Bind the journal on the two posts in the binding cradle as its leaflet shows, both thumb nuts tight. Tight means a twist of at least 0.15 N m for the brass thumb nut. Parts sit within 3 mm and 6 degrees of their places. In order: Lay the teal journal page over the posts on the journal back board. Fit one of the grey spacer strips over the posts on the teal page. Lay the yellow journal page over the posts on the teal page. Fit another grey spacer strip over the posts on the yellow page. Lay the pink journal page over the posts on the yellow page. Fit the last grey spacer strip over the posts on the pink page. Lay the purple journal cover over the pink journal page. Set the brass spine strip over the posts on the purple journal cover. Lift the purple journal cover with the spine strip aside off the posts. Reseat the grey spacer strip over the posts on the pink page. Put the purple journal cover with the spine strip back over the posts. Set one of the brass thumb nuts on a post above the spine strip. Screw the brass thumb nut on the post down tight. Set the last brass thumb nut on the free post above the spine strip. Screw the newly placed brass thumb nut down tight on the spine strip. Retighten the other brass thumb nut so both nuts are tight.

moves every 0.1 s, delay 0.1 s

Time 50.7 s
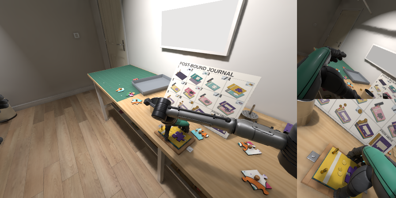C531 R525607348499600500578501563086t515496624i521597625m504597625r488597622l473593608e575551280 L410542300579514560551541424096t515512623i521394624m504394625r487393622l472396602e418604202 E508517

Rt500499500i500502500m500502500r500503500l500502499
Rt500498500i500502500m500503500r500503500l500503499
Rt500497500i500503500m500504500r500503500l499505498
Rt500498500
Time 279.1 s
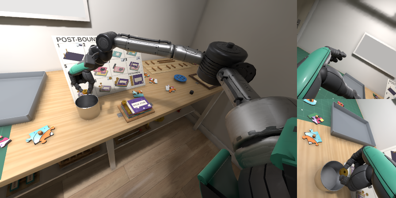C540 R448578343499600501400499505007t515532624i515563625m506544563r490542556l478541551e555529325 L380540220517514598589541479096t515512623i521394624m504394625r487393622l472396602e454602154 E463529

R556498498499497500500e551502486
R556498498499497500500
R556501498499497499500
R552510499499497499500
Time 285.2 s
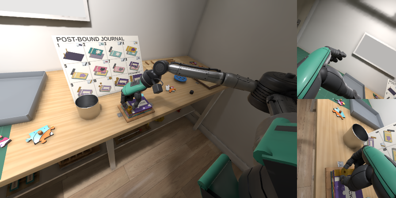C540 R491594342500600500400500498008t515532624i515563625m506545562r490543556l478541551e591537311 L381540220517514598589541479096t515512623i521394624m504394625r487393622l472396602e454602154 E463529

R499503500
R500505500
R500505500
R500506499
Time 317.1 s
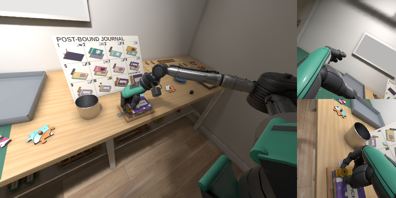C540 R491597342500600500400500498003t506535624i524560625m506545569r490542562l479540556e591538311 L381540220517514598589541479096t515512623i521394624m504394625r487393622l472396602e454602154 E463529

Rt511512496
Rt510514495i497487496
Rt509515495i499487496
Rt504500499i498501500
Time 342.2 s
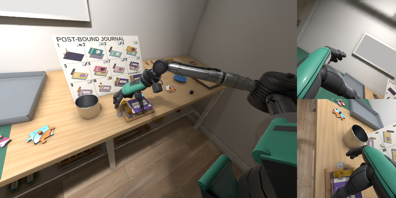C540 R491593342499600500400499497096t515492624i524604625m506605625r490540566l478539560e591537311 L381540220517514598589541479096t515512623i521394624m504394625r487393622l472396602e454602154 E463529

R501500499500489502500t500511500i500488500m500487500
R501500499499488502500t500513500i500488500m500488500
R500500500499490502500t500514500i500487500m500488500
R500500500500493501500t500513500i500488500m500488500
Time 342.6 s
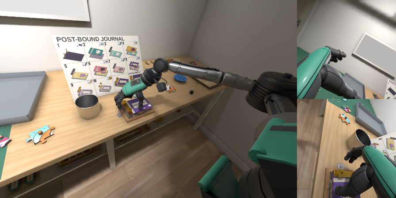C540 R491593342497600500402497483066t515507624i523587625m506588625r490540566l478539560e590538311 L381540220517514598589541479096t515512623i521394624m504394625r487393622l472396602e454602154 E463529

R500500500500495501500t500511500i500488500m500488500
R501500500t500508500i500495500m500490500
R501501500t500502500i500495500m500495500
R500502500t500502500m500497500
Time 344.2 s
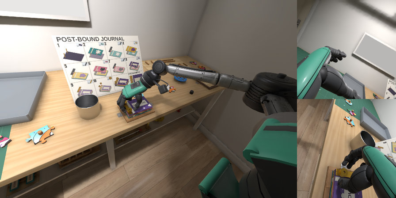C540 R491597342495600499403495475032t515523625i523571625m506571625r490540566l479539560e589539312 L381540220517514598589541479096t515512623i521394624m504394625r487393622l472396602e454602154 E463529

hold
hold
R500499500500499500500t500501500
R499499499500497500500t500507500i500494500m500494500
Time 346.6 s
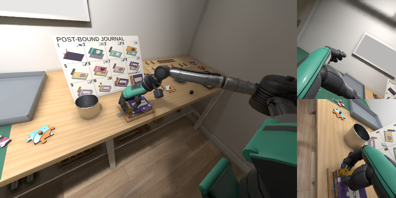C540 R491597342495600500400495500013t511534623i524560625m506563625r490542556l478542551e593539310 L381540220517514598589541479096t515512623i521394624m504394625r487393622l472396602e454602154 E463529

R500500500500514500500t509522492
R500500500500513500500
R500500500500514500500
R500500501500513500500t511523492
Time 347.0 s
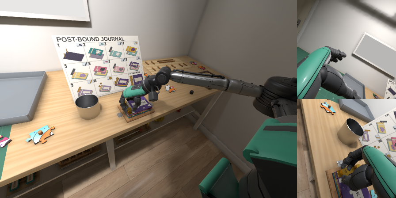C540 R491597342495600501402495519013t510534623i524560625m506563625r490543556l478542551e595539308 L381540220517514598589541479096t515512623i521394624m504394625r487393622l472396602e454602154 E463529

R500500501500508500500
hold
hold
R500500500500505499500t511523491i497490496
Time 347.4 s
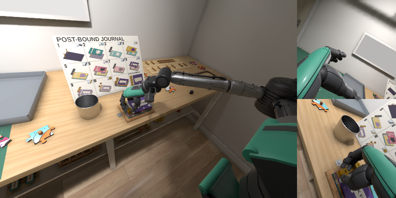C540 R491597342495600501404495529013t512534624i525560625m506563625r490543556l478542551e596539307 L381540220517514598589541479096t515512623i521394624m504394625r487393622l472396602e454602154 E463529

R500500500500510499500
R500499500500512500500
R500499500500511500500
R500499500500511500500
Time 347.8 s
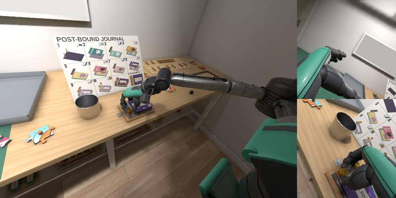C540 R491597342496600502409495541013t512534624i524562625m506562625r490543556l478542551e596539307 L381540220517514598589541479096t515512623i521394624m504394625r487393622l472396602e454602154 E463529

R499499499500511500500t512523491i497488496
R499499499501512500500
R499499499501511500500
R499499498500507500500t513523490
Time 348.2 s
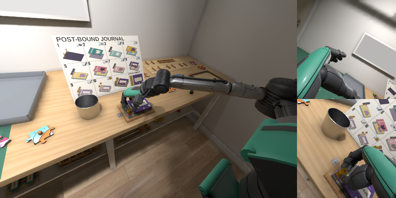C540 R491597342496600503416495555012t512534624i524562625m506561624r490543556l478542551e596539307 L381540220517514598589541479096t515512623i521394624m504394625r487393622l472396602e454602154 E463529

hold
hold
hold
R500499500t513523491i497485494m500493496
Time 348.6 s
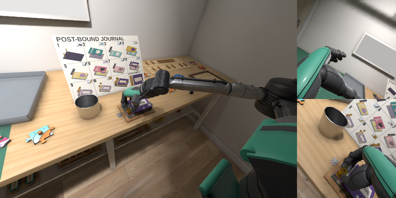C540 R491597342496600503419495558012t514534623i524564626m506559624r490543556l478542551e596539307 L381540220517514598589541479096t515512623i521394624m504394625r487393622l472396602e454602154 E463529

R500500500
Rt510522491m500494497
hold
Rt505520492i498484494m500497499
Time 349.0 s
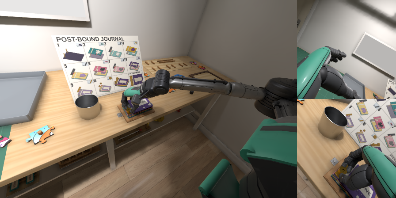C540 R491597342496600503419495558011t518534623i523565626m506557622r490543556l478542551e596539307 L381540220517514598589541479096t515512623i521394624m504394625r487393622l472396602e454602154 E463529

Rt502509497i499493498m500499500
Rt499500500i500501500m500501500
Rt500499500m500502500
Rt500498500i500502500m500502500
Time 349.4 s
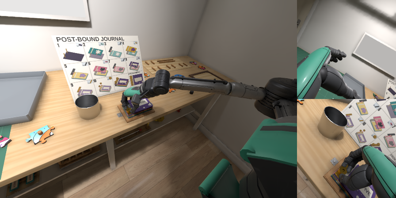C540 R491597342496600503419495558014t518533624i523566626m506558623r490543556l478542551e596539307 L381540220517514598589541479096t515512623i521394624m504394625r487393622l472396602e454602154 E463529

Rt501498500i500502500m500503500
Rt501497500i500504500m500505500
Rt499492500i500505500m501510502r500500503l500498504
Rt498491500i501502500m501511502r500499504l500499503
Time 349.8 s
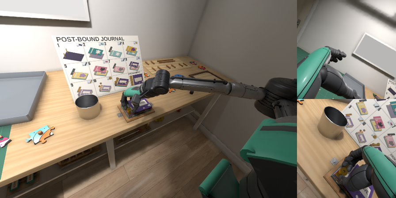C540 R491597342496600503419495558021t518529624i523569626m506562623r490543556l478542551e596539307 L381540220517514598589541479096t515512623i521394624m504394625r487393622l472396602e454602154 E463529

Rt498494500m501507502r500498507l501498506
Rm500502501r500499504l501500503
Rt499501501r500501503l500500503
Rr500500502l500500502
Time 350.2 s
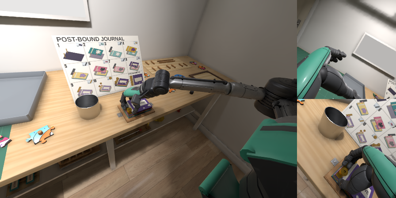C540 R491597342496600503419495558033t516522624i524570626m506571625r490541563l478540557e596539307 L381540220517514598589541479096t515512623i521394624m504394625r487393622l472396602e454602154 E463529

Rt499501500r500500502
hold
R500499500r500499501l501500501
R499493500500499500500r500499501
R498484500500498500500
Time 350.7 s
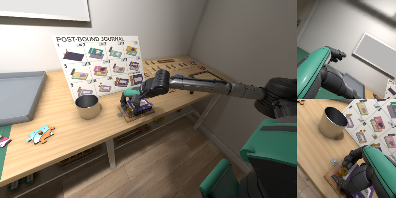C540 R491597342496600503419495558032t515524624i524570626m506570625r490541565l479540559e596539307 L381540220517514598589541479096t515512623i521394624m504394625r487393622l472396602e454602154 E463529

R496485503500493499500r500500501
R494492508500486499500
R491497513499482500500
R491499514499481501500
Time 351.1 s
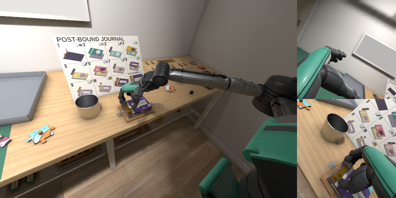C540 R489592344497600502411496546032t515523624i524570626m506570625r490540566l479540559e594538308 L381540220517514598589541479096t515512623i521394624m504394625r487393622l472396602e454602154 E463529

R491500513500481501500
R491500513500480501500
R492500513500481500500
R492500512500483500500
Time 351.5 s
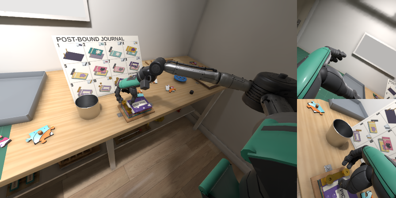C540 R485592350496600500402496520032t515523624i524570626m506570625r490540566l479540559e589539312 L381540220517514598589541479096t515512623i521394624m504394625r487393622l472396602e454602154 E463529

R494504509500487500500
R496508506500491500500
R499511503
R500511501
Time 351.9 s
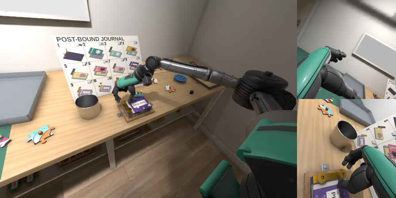C540 R483594353496600500400496503032t515523624i524570626m506570625r490540566l479540559e583540316 L381540220517514598589541479096t515512623i521394624m504394625r487393622l472396602e454602154 E463529

R500508499
hold
hold
hold
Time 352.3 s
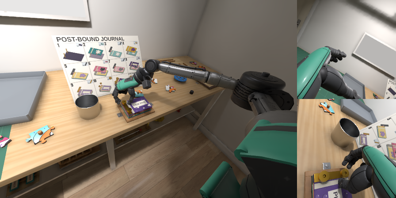C540 R483597353496600500400496503032t515523624i524570626m506570625r490540566l479540559e583541316 L381540220517514598589541479096t515512623i521394624m504394625r487393622l472396602e454602154 E463529

R501499502500499500500t500503500i500495500m500496500
R502499503t500509500i500490500m500491500
R502500502500499500500t500511500i500489500m500489500
R501500500i500493499m500495500
Rt500499500i499497499m500499500
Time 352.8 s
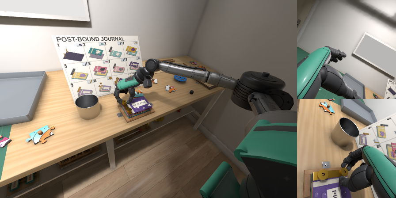C540 R483597354496600500400496502017t515530624i524563626m506563625r490540566l479540559e583541316 L381540220517514598589541479096t515512623i521394624m504394625r487393622l472396602e454602154 E463529

Rt501508497i498493497m500496497r500500499
Rt502517494i498489497m500491496r500500497l500500497
Rt503525491i498486496m499489495
Rt503523491i498487495r500500497
Rt503524491i497485495m499489496r500500497l501501498
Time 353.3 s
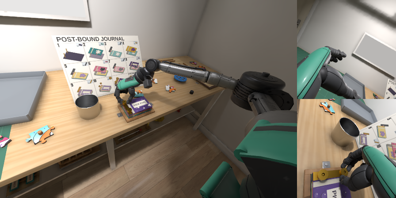C540 R483597354496600500400496501014t515532624i524561626m506560625r490540564l479540557e583541316 L381540220517514598589541479096t515512623i521394624m504394625r487393622l472396602e454602154 E463529

Rt504524491l501501498
Rr500500497l501501498
R500499500500501500500l500500498
R500499500500505500500t504523492i498486495m500490496r500501497l500500498
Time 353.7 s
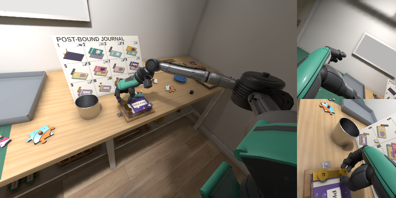C540 R483597354496600500400496501013t514532624i524561626m506560625r490540560l479541554e583541316 L381540220517514598589541479096t515512623i521394624m504394625r487393622l472396602e454602154 E463529

R500500500500511500500t504521492i498487495m500491496l500500498
R500500500501514500500t504521493r500501498l500501498e506494497
R500499499501514500500t504520493i498489496m500492496r500501498
R500499499500513500500t505519493
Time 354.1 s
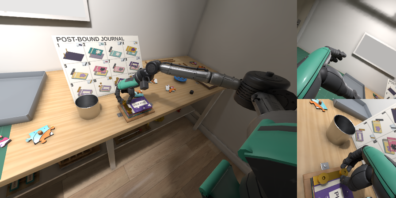C540 R483597354496600501401496516013t513532624i524560626m506560625r490541557l479541552e584540315 L381540220517514598589541479096t515512623i521394624m504394625r487393622l472396602e454602154 E463529

R500500500500513500500r499501499
R500500500500514500500t506519494r499501499
R500499500500514500500t506521493i497489496m499491496
R500499499500514500500t506515495i498491497m499493497
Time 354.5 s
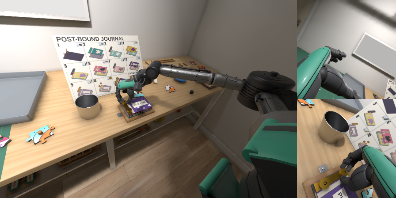C540 R483597354496600501407496535014t513531624i525560626m506560625r490542556l478542551e586539314 L381540220517514598589541479096t515512623i521394624m504394625r487393622l472396602e454602154 E463529

R500499500501514500500
R500499499501514500500t507518494i498490496
R500499499500513500500t507522493i497489496m500491496
R500499500500508500500t507525491i497487495m500489495
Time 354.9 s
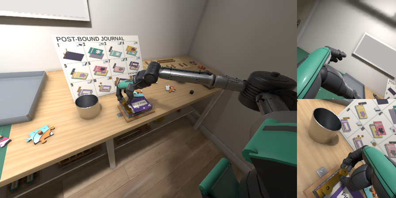C540 R483597354496600502415495553014t513531624i524560625m506561625r490543556l478542551e587539314 L381540220517514598589541479096t515512623i521394624m504394625r487393622l472396602e454602154 E463529

Rt508525491
Ri497486495
Rt508524491
R499499499500501500500
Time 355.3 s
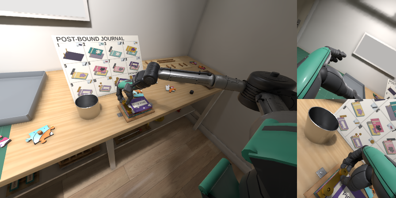C540 R483597354496600503418495557013t513532624i524560626m506560625r490543556l478542551e586539314 L381540220517514598589541479096t515512623i521394624m504394625r487393622l472396602e454602154 E463529

R499499499500505500500t508523491i497487495m499490495
R500499499500509500500
R500499499500511500500t508522492m500490496
R500499500500511499500
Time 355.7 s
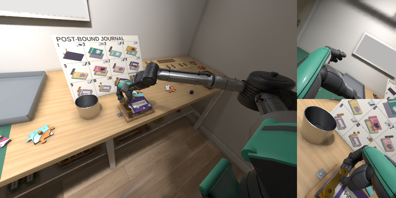C540 R483597354496600503423495563013t513532624i523561626m505560625r490543556l478542551e586539314 L381540220517514598589541479096t515512623i521394624m504394625r487393622l472396602e454602154 E463529

R500500500500511499500
R500500500500511500500
R500499499500511500500
R499499499500511500500t509522492
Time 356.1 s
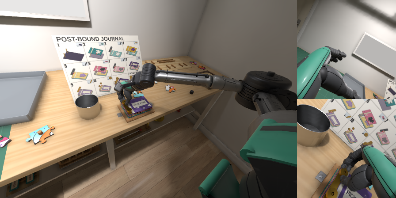C540 R483597354497600503434496575014t513532624i523560626m507561625r490543556l478542551e585540315 L381540220517514598589541479096t515512623i521394624m504394625r487393622l472396602e454602154 E463529

R499499499500507500500
Rt509522492i498488496
R500499500
hold
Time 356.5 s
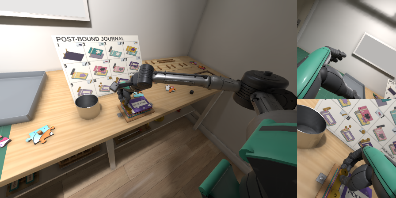C540 R483597353497600503440496580013t518532624i523559625m507561625r490543556l478542551e584540316 L381540220517514598589541479096t515512623i521394624m504394625r487393622l472396602e454602154 E463529

Rt501518493i499490496m499490495
Rt501521493i499489496m499489495
Rt500521493
R501499500t500521492
hold
Rt499517494i498491497m499491496
Rt498513496i498493498m500492497
hold
Rt499507498i499496499m500496498
Rt501500500i501500500m499500500
Ri500501500m499501500
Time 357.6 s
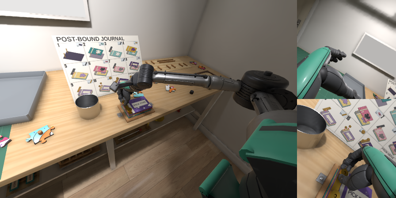C540 R483597354497600503440496580014t519532624i524560626m506561625r490543556l478542551e584540316 L381540220517514598589541479096t515512623i521394624m504394625r487393622l472396602e454602154 E463529

Rt500499500i500501500m500501500
Rt500498499i500502499m500502499
Ri500502499m500503499
Rt498492500i500510499m500507500r500500503l500499502
Rt497493500i499509500r500499504l501498505
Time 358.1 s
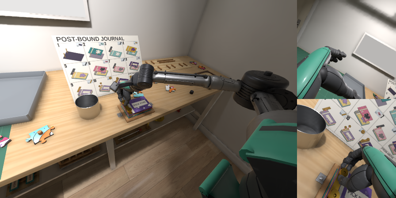C540 R483597354497600503440496580020t519529624i525563625m506565625r490543556l478542551e584540316 L381540220517514598589541479096t515512623i521394624m504394625r487393622l472396602e454602154 E463529

Rt497496500i499506500r500498507l500499504
R500500500t497499500
Rm501501500r500501503l500500502
Rr500500502
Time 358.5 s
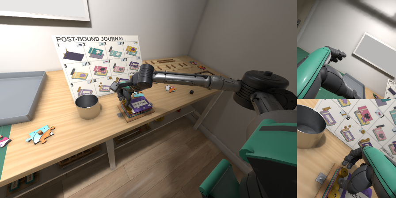C540 R483597354497600503440496580032t516523624i524570625m506570625r490540563l478540556e584540316 L381540220517514598589541479096t515512623i521394624m504394625r487393622l472396602e454602154 E463529

Rr500500502
Rl500500502
Rr500500502
hold
hold
Rl501499501
Rr500499500
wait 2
R500500500500497500500
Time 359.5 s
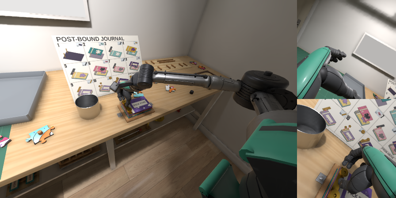C540 R483597354497600503440496580032t515523624i524570625m507571625r490540566l479539560e584540316 L381540220517514598589541479096t515512623i521394624m504394625r487393622l472396602e454602154 E463529

R500500500500494500500
R500499500500490500500
R500499499500486500500e505496497
R500499499500483500500
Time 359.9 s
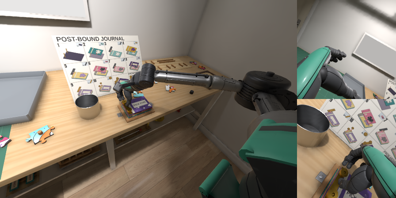C540 R483597354497600503431496573032t515523624i524570625m507571625r490540566l479539560e585540315 L381540220517514598589541479096t515512623i521394624m504394625r487393622l472396602e454602154 E463529

R501499499500482500500
R501500500500482500500
R500499500500482500500
R500499500499482500500
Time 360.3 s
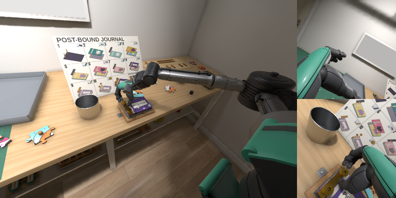C540 R483597354497600503415496553032t515523624i524570625m507571625r490540566l479539560e586539314 L380541220517514598589541479096t515512623i521394624m504394625r487393622l472396602e454602154 E463529

R501499500499482501500
R500499500500483501500
R501499500500484500500
R500500499500486500500
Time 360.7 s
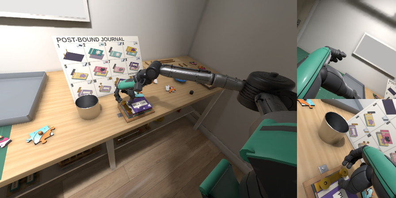C540 R483596354496600501405496530032t515523624i524570625m507571625r490540566l479539560e586539314 L380541220517514598589541479096t515512623i521394624m504394625r487393622l472396602e454602154 E463529

R500500500500489500500
R500501500500493500500
R501501500500496500500
hold
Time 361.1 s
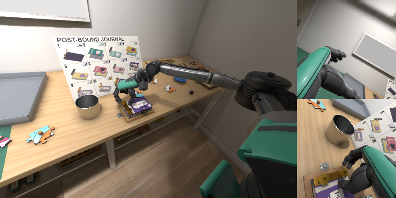C540 R483597354496600501401496516032t515523624i524570625m507571625r490540566l479539560e585540315 L380541220517514598589541479096t515512623i521394624m504394625r487393622l472396602e454602154 E463529

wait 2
Rt500504501i500496501m500494500
R500500500500501500500t500510501i500490501m500488500
Rt500511500i500489500
Rt500505499i500496499m500497499
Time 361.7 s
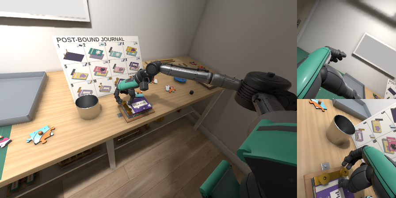C540 R483597353496600501401496516024t515527625i524567626m507565626r490540566l479539560e585540315 L380541220517514598589541479096t515512623i521394624m504394625r487393622l472396602e454602154 E463529

Rt501510497i499497498m499495497r500501498l500500498
Rt501515494i499495497m499492495r500500497l501500497
Rr500500497
Rt501516495i499493498m500490496r500500497l501501497
Rr500500497
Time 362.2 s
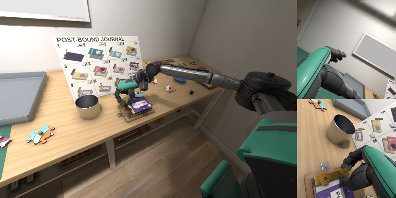C540 R483597353496600501401496516014t516533624i524561624m506563625r490540564l479539557e585540315 L380541220517514598589541479096t515512623i521394624m504394625r487393622l472396602e454602154 E463529

Rr500500497l500500498
Rr500500497l500500498
hold
R500499500500501500500r500501497l500501498
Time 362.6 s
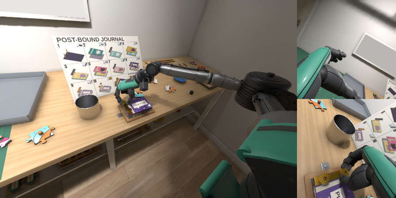C540 R483597353496600501401496516014t516533624i524561625m507563625r490540560l479540554e585540315 L380541220517514598589541479096t515512623i521394624m504394625r487393622l472396602e454602154 E463529

R500499500500505500500
R500499500500510500500
R500499500500513500500m499490496r500501499l500501499
R501499500500514500500
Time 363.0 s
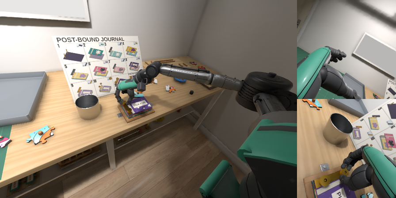C540 R483597353496600501403496525014t515533624i523560625m507563625r490541558l478541552e585540315 L380541220517514598589541479096t515512623i521394624m504394625r487393622l472396602e454602154 E463529

R501499500500514500500
R500499500501514500500t503517494m499488495r500501499l500501499e500495500
R500499501501514500500t504519493i499493498m499487495
R501499501500514500500t506522492i499493498m499485494r499501499
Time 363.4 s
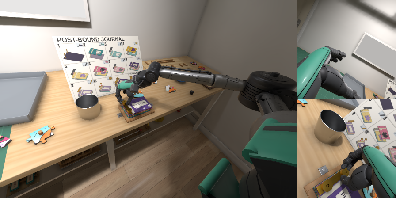C540 R483597353496600502410496544014t512533624i523559624m507564626r490542557l478542551e587539314 L380541220517514598589541479096t515512623i521394624m504394625r487393622l472396602e454602154 E463529

R501499501500514500500t506523491i498493497
R500499501500514499500t507523491m498484493
R500499500500514499500i498492497
R500499500500513500500
